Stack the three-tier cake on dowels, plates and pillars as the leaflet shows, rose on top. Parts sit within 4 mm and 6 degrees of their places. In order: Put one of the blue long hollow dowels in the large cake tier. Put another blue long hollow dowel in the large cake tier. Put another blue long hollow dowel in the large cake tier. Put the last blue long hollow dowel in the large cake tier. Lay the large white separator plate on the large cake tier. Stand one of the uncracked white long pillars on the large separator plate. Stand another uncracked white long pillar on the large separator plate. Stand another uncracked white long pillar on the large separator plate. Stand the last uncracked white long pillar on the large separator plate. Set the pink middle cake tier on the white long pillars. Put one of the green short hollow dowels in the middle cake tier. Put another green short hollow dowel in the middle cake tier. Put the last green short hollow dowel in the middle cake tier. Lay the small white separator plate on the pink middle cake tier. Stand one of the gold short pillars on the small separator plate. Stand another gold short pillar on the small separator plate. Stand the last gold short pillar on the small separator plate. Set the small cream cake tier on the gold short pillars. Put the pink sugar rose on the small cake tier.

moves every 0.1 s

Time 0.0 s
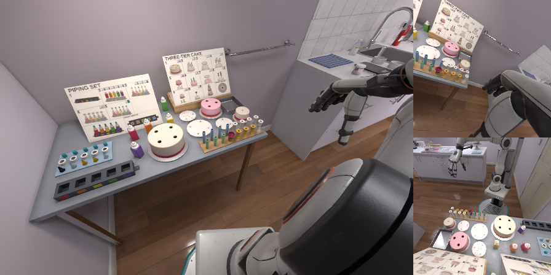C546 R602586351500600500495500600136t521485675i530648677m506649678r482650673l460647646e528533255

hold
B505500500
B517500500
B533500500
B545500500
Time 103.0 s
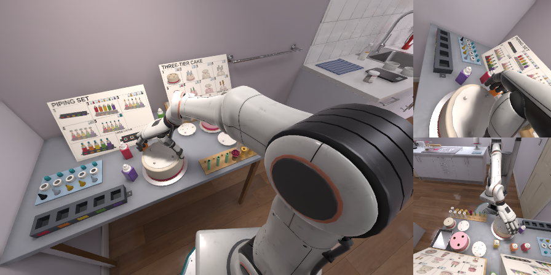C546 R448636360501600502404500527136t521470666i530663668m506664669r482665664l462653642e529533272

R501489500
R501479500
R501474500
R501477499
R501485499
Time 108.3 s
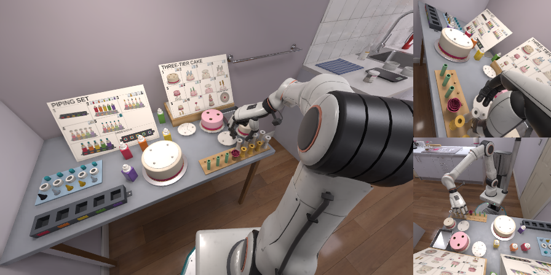C546 R541637385499600500410499544039t522536676i534596678m509597678r486557594l469555585e543535284

R500517500t500505499i500499500m500498499r500500498l501501498
R500512499t500503500i500496500m500495500r500499500l501500500
R500506499t500509500i500489499m500489500r500500501
Rt500509501i500488500m500489501r500500501
Rt500509500i500494500m500495500
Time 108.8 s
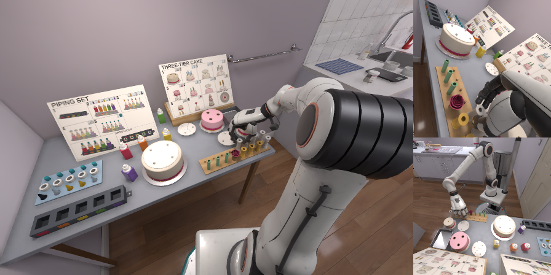C546 R541642385500600500410500544022t522544677i534588678m509587678r486557594l470555585e544536286

Rt500498500i500496500
Rt500502498i500499499m500497498l500500499
Rt500507498i499496499m500494498r500500497l500501497
Rt501512497m500493498r500500496l501500496
Rt501510498m500495498r500500496l501501496
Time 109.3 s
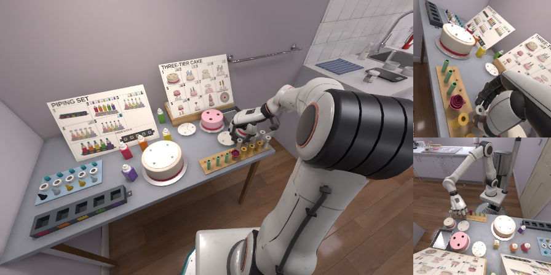C546 R541642385500600500410500544019t522545676i533585678m509586678r486557591l470556582e544536286

Rt500508498r500500496l501501496
Rr500500496l501501496
Rr500501496
Rr500501496l500501497
Rr500501496l500501497
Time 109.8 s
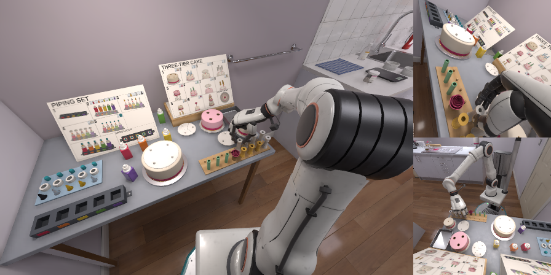C546 R541642385500600500410500544019t522545676i533585678m509586678r486557585l470557577e544536286

R501498499
R500494499r499501496l500501497
R499485499
R496475499
R481470496500499500500r500502499l500501499
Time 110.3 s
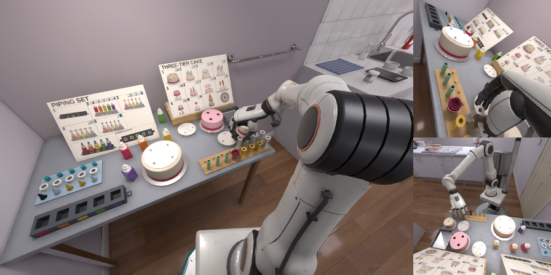C546 R540636385500600500410499544019t522545676i533585678m509586678r486558581l469559573e543535283

R465470492500498500500
R454476490500498500500t500510497i500496498r500502499
R450484490500498500500r499502499
R448489489500497500500t500511497m499494498
R448489489500497501500t501512497i499496499m499493498
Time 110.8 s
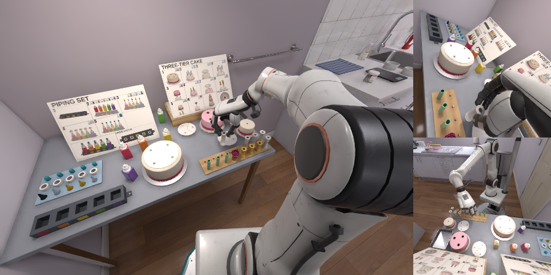C546 R516625380501600500408501540019t522545676i534585677m509586678r485561580l469560572e537533273

R449489489500497501500
R448489489
R448489490500498502500m500493497
R449489490500497502500
R449490489500497502500
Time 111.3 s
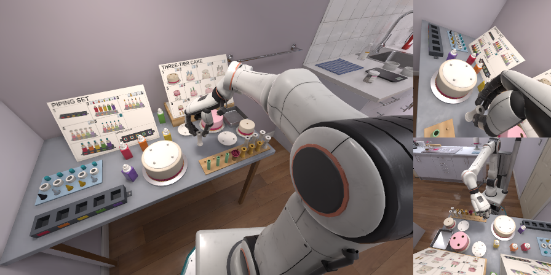C546 R488619375501600499407501536018t522546676i534585678m509586678r485561579l469560572e534532269

R448489489501498501500
R448489490501498501500
R449489490500497502500
R449490490500497502500
R449490490501498502500
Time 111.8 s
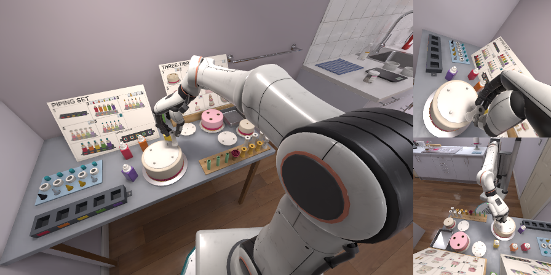C546 R459614370501600499405501531018t522546676i534585678m509586678r485561579l469560572e532532271

R448491489501498502500
R451494490500498502500
R461502492500498502500
R474509495
R488508498
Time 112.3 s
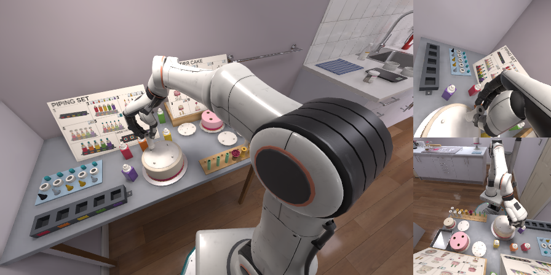C546 R436613365501600499404501528018t522546676i534585678m509586678r485561579l469560572e526534276

hold
R502499500
hold
hold
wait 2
R502499500
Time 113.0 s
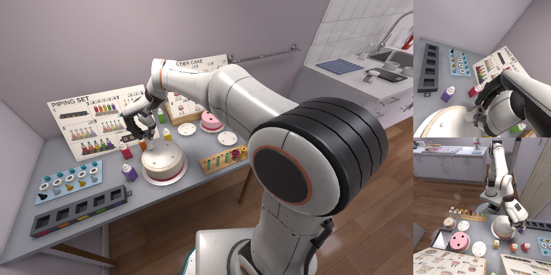C546 R435614365499600500404499528018t522546676i534585678m509586678r485561579l469560572e526534276

hold
hold
hold
R501502500
R500504500
R500506499
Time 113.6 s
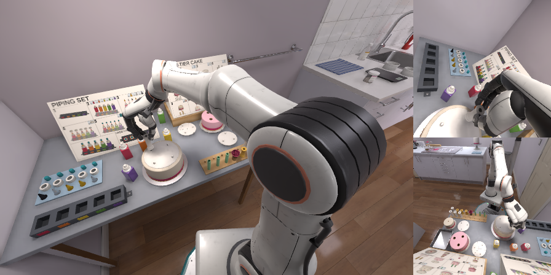C546 R435615366499600500404499528018t522546676i534585678m509586678r485561579l469560572e525534277

R500506499
R501506499
R502505500t500508498i499496499m500495498
R502504500t500503499i500499499m500498499
Rt500499500i500501500m500501500
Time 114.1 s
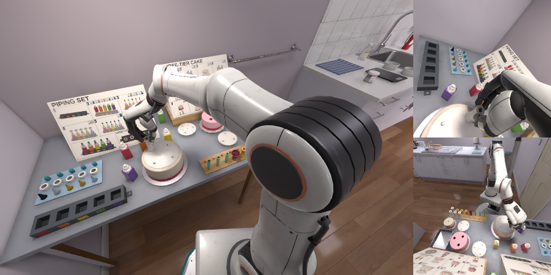C546 R435618366499600500404499528019t522545676i534585678m509586678r485561579l469560572e525534277

R501500499t500499500i500502500m500501500
Rt500498500i500502500m500502500
Rt500498500i500503500m500502500
Rt500494500i500506500m500507500r500499502l500499502
Rt500490500i500511500m500512499r500500505l500500504
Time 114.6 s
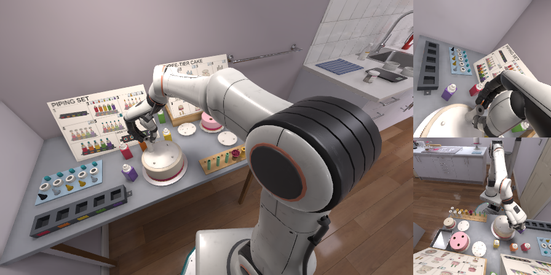C546 R435619365499600500404499528027t522542676i534590678m509590679r485561580l468559573e525534277

Rt500492500m500510499r500498505l500498505
R501499499r500497509l502497508
R500499498m500501500
Rr500501505l501500504
R501499499r500500503l500500503
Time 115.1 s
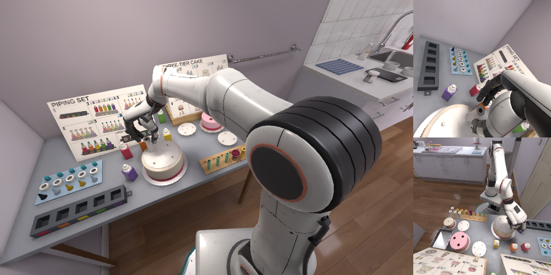C546 R435619365499600500404499528044t521534676i534599677m509600678r486557590l470556582e525534277

Rr500500503
Rr500499502
R502492500r500499502l501499501
R503480500
R513472502
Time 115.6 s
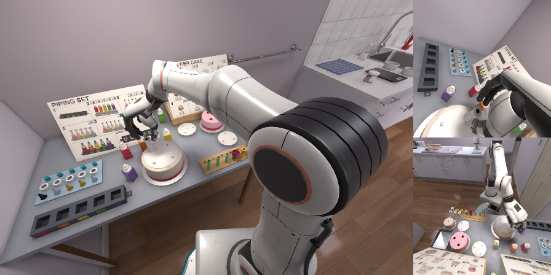C546 R436615365499600500404499528044t521533676i534599677m509600678r486557594l470555585e526534276

R530472506499501500500
R545481509499502500500
R552494511
R554504511500502500500
R554509511500502499500
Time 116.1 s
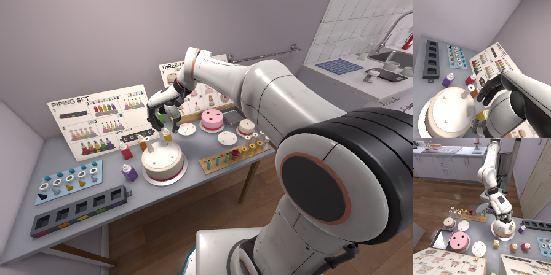C546 R461608371497600500405498531044t522534676i534599677m509600678r486557594l470555585e532532270

R553510510499502499500
R554512511499502499500
R554512511500502498500
R554512511500502498500
R554512511499503498500
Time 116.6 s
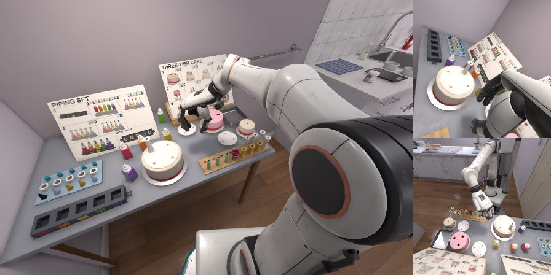C546 R489615377498600500406498535044t522534676i534599677m509600678r486557594l470555585e535532269

R554512511
R553512511500502499500
R554512511500502499500
R553512511500502498500
R553512511500502498500
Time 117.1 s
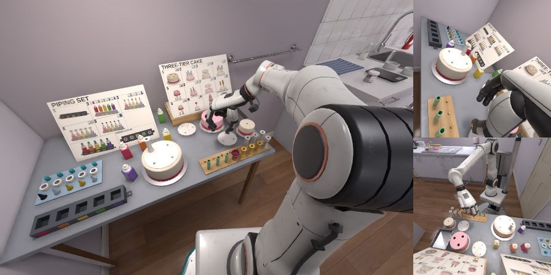C546 R515620382498600501408498538044t522534676i534599677m509600678r486557594l470555585e537533275

R553511510499502499500
R554512511499503499500
R553513511
R552515511500502498500
R544518509500502498500
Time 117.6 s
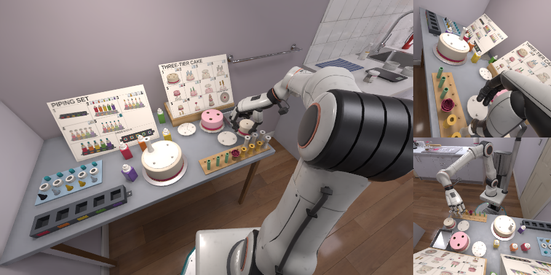C546 R546628389498600500410498543044t522534676i534599677m509600678r486557594l470555585e544536285

R531520506
R517516503500501499500
R507508501
R501501499
hold
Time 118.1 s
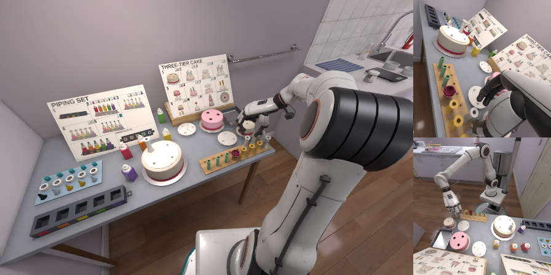C546 R552634390499600500410499544044t522534676i534599677m509600678r486557594l470555585e548538290

hold
hold
hold
R499499499
hold
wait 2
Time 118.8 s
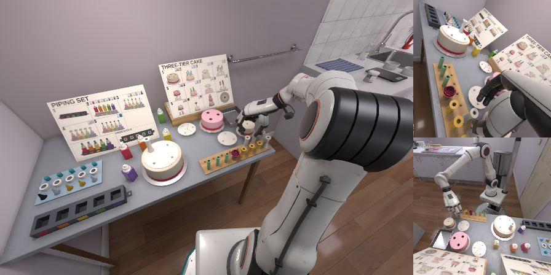C546 R552634390499600500410499544044t522534676i534599677m509600678r486557594l470555585e547537290

R499506499501500499500t500504500i500497500m500496500
R499513499
R500518499
R500517499i500501500r500500499
R500512499t500505499i500498500m500498499r500501497l500501497
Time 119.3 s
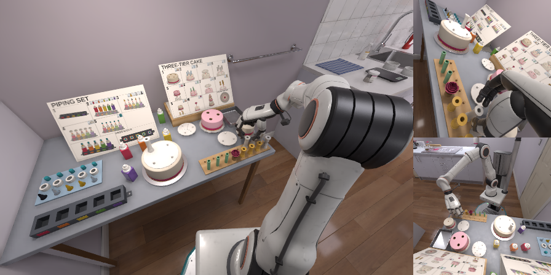C546 R552641390500600500410500544037t522537676i534597677m509596678r486557594l470555585e548538291

R500505499t500503500i500497500m500496500r500501500l501500500
Rt500508500i500491500m500490500r500500501l500500501
Rt500509501i500490501m500490501
Rt499503500i500497500m500496500
Rt499497500i500495500
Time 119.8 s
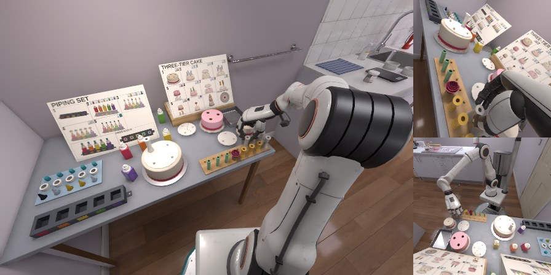C546 R552642390500600501410500544022t522544677i534588678m509588678r486557594l469555585e548538292

R500500499t500502499i500498499m500498499
Rt501508498i499495499m500495499r500500498l501500498
Rt501514497i499495498m499493498r500500496l501501496
Rt501512497i499495499r500500496
Rr500500496l501501496
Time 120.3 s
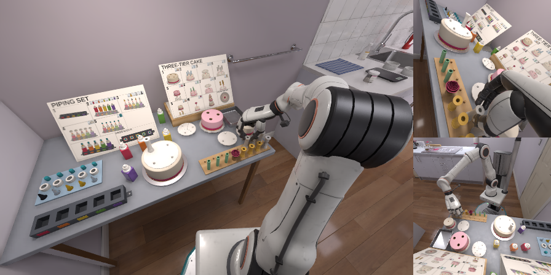C546 R552642390500600501410500544019t522546676i534585678m509586678r486557590l470556581e548538292

Rr500500496l501501496
Rt500510498r500501496
Rr500501496l500501497
Rr500501496l500501497
hold
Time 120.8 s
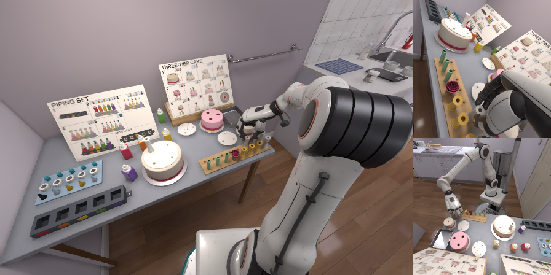C546 R552642390500600501410500544019t521545677i534585678m508586678r486558584l470558576e548538292

R500498499r500501496l500501497
R500495499
R497485499
R492475498r499502498l500501498
R475474495500499500500
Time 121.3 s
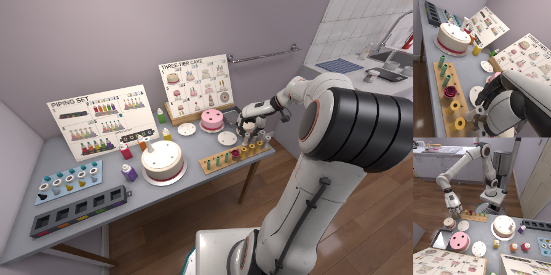C546 R549635389500600501410500544019t521545677i534585678m508586678r486559580l469559573e547537289

R458477492500498500500
R448482491500497500500t501512496i499495498m500493497r500502499
R447485490500497500500
R447486490500497501500
R448486490500498501500
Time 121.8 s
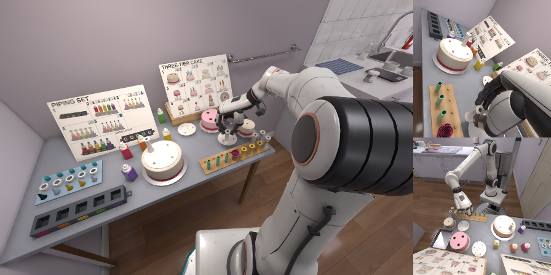C546 R524627385501600501408500539018t521546676i534585678m509586678r486561579l469560572e539534279

R448486490500498501500
R447486490500497501500
R448486490501497501500
R447486490501497502500
R448486490500497502500
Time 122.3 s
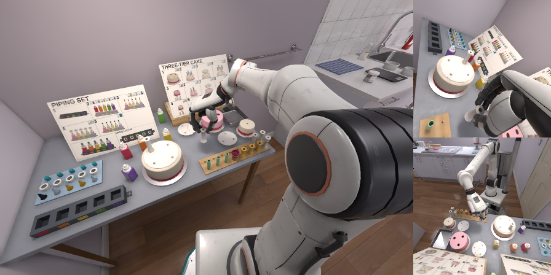C546 R492619380501600501406501534018t521546676i534585678m509586678r486561579l469560572e535533273

R448486491500497502500
R448486491
R448486490500498501500
R447488490500497501500
R449491491501497502500
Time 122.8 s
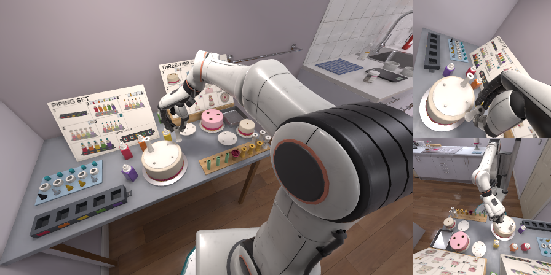C546 R463612375501600500404501529018t521546676i534585678m509586678r486561579l469560572e531533274

R460499493501498502500
R473507494
R487507497500499502500
R497502499
hold
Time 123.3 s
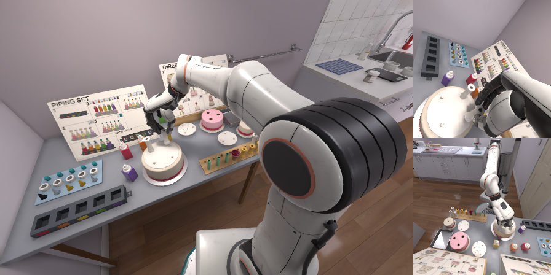C546 R453614373500600500404500527018t521546676i534585678m509586678r486561579l469560572e529533276

hold
hold
hold
R502500500
Rt500512497
R502499500
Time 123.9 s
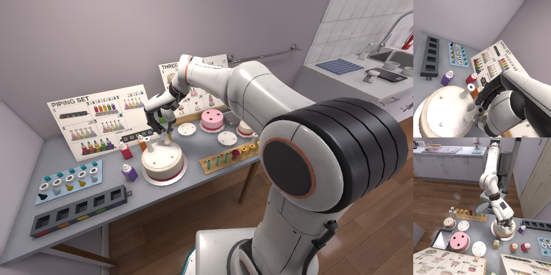C546 R453614373499600500404499527018t521546676i534585678m509586678r486561579l469560572e529533276

hold
hold
hold
R500503499501500500500
R499507498
R500509498
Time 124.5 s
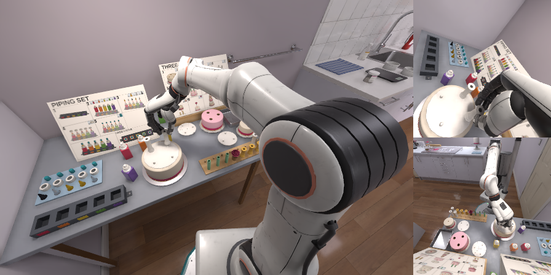C546 R453616373500600501404499527018t521545676i533585677m509586678r486561579l469560572e529533276

R501508499t500509498i499496499m500494498
R501505500t500503499i500499499m500498499
Rt500499500i500501500m500501500
R501500499t500499500i500502500
Rt500499500i500502500m500502500
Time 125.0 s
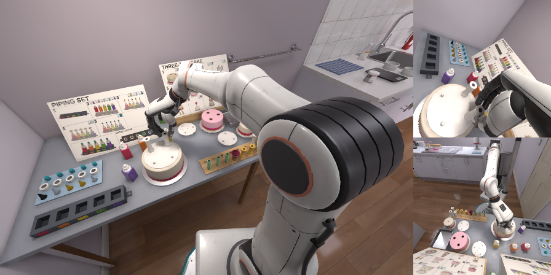C546 R453619373499600501404499527022t520544676i534586677m509587678r486561579l469560572e528533277

Rt500498500i500503500m500502500
Rt500494500i500506500m500507500r500499502l500499502
Rt501490500i500511501m500511500
Rt501492500r500497508l501497507
Ri500506500r500498505l502496506
